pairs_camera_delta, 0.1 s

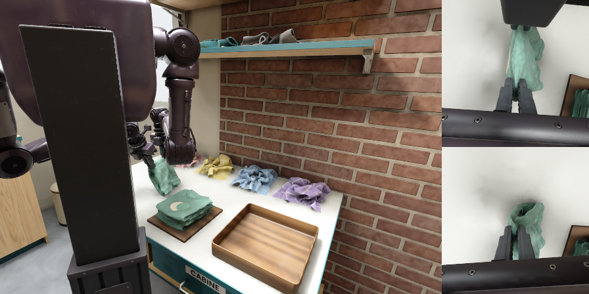R -265 54 1072, 5 95 31, 91 9 -41, 7. L -307 82 988, 21 75 63, 91 9 -41, 8. Base. Camera 530, 1 -95 -32

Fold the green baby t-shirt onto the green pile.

R: position x=+4 y=-24 z=-10 rotation rx=+4.0 ry=-0.8 rz=+2.7 grip=+1 | L: position x=+4 y=-24 z=-10 rotation rx=+3.3 ry=-1.0 rz=+2.8 grip=-1 | base forward=+0 left=+0 turn_left=+0.0
